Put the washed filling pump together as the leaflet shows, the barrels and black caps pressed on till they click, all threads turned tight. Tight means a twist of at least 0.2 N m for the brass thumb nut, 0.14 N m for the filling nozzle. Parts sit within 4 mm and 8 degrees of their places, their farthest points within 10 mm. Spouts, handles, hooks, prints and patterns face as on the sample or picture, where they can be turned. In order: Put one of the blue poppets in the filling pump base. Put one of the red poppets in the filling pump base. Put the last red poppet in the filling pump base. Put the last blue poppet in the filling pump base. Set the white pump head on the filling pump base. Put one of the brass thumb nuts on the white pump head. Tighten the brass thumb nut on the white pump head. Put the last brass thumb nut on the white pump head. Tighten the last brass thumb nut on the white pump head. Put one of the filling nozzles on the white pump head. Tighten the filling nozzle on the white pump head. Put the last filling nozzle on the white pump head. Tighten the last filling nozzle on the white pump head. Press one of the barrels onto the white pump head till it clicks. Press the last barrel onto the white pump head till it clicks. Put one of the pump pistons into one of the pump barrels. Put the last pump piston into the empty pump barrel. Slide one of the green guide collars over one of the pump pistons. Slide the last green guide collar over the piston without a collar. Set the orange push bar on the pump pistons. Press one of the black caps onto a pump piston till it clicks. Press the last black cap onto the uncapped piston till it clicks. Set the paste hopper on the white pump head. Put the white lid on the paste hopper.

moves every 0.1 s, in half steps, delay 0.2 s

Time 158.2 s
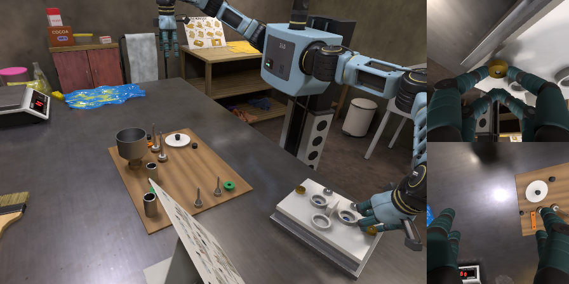C532 R457562521500600500533500406112t519434631i519566631m481566631r481434631e499522584 L603623360505591542401500512020t519518630i519482630m481496631r481505630e632554404

L506498501500546500500
L506496501500546500500
L504496501500544500500
L504496499500544500500
L504496499500546500500
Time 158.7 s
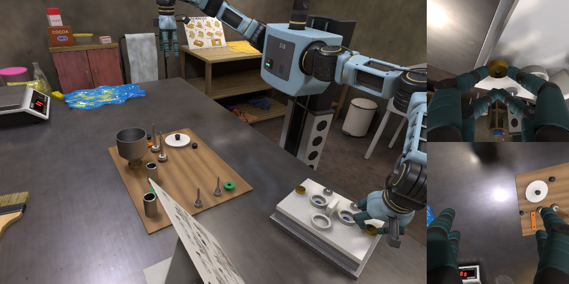C532 R457562521500600500533500406112t519434631i519566631m481566631r481434631e499522584 L604623359518591538410500543020t519518630i519482630m481496631r481505630e630553403

L506498499498546500500
L506498499498546500500e504504501
L504496499500546500500
L504496499500546500500
L504496497500546500500
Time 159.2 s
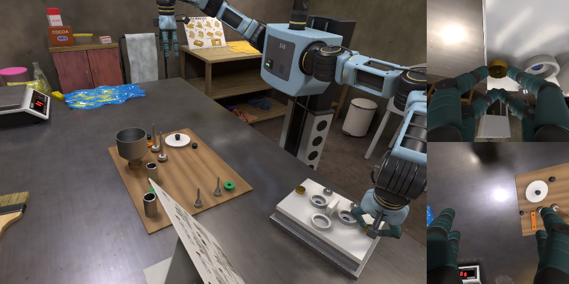C532 R457562521500600500534500406112t519434631i519566631m481566631r481434631e499522584 L605623359531591529430500572020t519518630i519482630m481496631r481505630e631553403

L504496499500544502500
L504496499500544502500
L504496497500546500500
L502496498500546500500
L502496498500546500500e513500506
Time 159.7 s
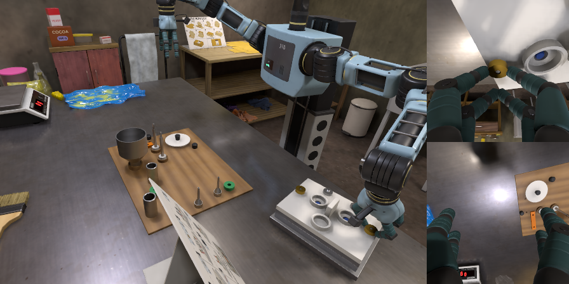C532 R457562521500600500534500406112t519434631i519566631m481566631r481434631e499522584 L606623357539591517460500591020t519518630i519482630m481496631r481505630e632552404

L502498498500546502500
L502498498498546502500
L502496498498546500500
L502496498500546500500
L500496498500546500500
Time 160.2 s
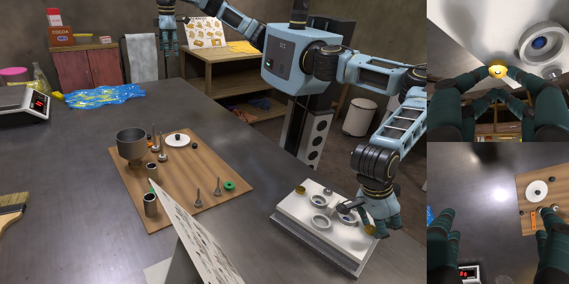C532 R457562521500600500533500406112t519434631i519566631m481566631r481434631e499521584 L606623356542591501497500600020t519518629i519482630m481496631r481505630e636552406

L500496498500548500500
L500496498500546500500t499472485i501544468e518500512
L500496498500536500500
L501498504500496500500
hold
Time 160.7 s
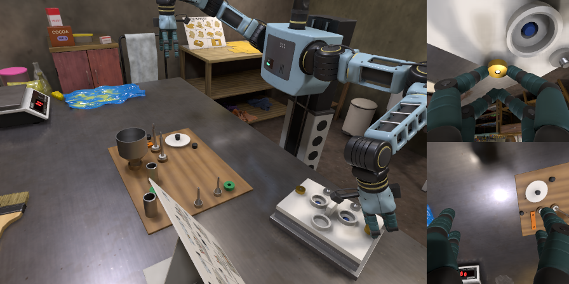C532 R457562521500600500533500406112t519434631i519566631m481566631r481434631e499521584 L606623355541590489527500596020t520518629i519481631m481496631r481505630e639551409

L501498504
hold
hold
L500498502500510500500
L500498500500520500500t499472486i501544468
L500498500500528500500i501544468
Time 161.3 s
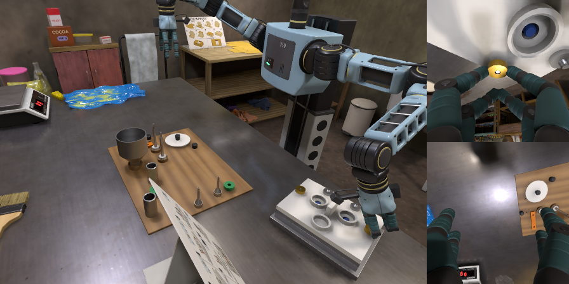C532 R457562521500600500533500406112t519434631i519566631m481566631r481434631e499521584 L606623355542590491521500598020t520518629i519481631m481496631r481505630e638551408

L500498500500530500500i501544468
L500498500500530500500i501544468
L500498500500530502500i501544468
L496498503500524502500i502544467
L494496503500518500500i502544467
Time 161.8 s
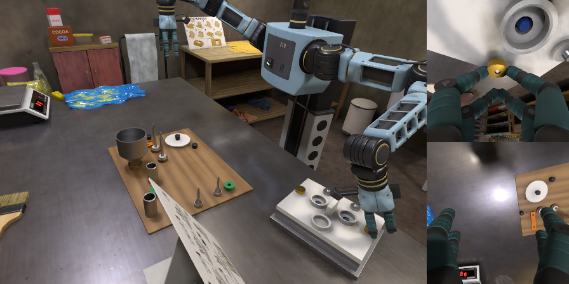C532 R457561521500600500534500406112t519434631i519566631m481566631r481434631e499521584 L607623354539590483540500592020t519517629i519482630m481496631r481505630e641549410

L494496503500512500500t499473486i502544467
L495496505500512500500i502544467
L495498505500512502500i502544467
L495498505500512502500i502544467
L495496505500518502500i502544467
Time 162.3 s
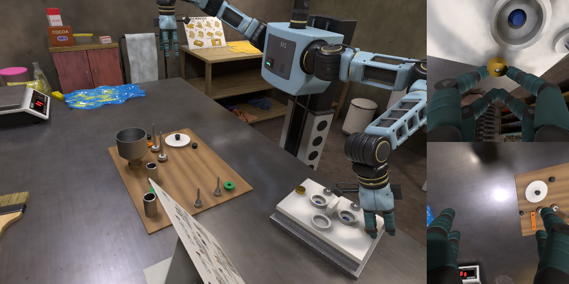C532 R457562521500600500534500406112t519434631i519566631m481566631r481434631e499521584 L607623354538590479549500587019t518517629i519482631m481496631r481505630e642549411

L494496503500522502500i502544467
L493496505500520500500i502544467
Lt501475487i502542468
Lt501479488i500532476m500543461r500460464
Lt501484491i500523485m500539466r500461468
